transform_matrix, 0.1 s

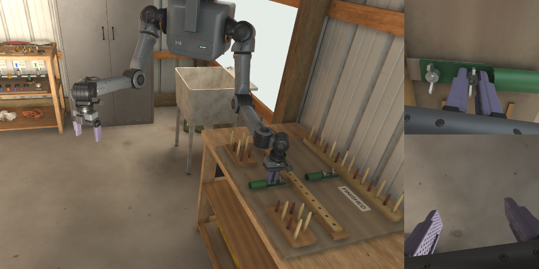R 595 -266 170, 0 0 -100, 0 100 0, 94. L 376 542 42, 0 0 -100, 52 -85 0, 17. Base. Camera 1488 537 870, -82 -26 -50, -34 94 9
right matrix: -1.000 0.000 0.000 0.595 0.000 1.000 0.000 -0.266 0.000 0.000 -1.000 0.170; gripper: 0.094
left matrix: 0.852 0.524 0.000 0.376 0.524 -0.851 -0.002 0.542 -0.001 0.002 -1.000 0.042; gripper: 0.017
base: 0.000 0.000 0.000

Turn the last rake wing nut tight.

left matrix: 0.984 0.176 -0.001 0.376 0.176 -0.984 -0.002 0.542 -0.001 0.002 -1.000 0.042; gripper: 0.000
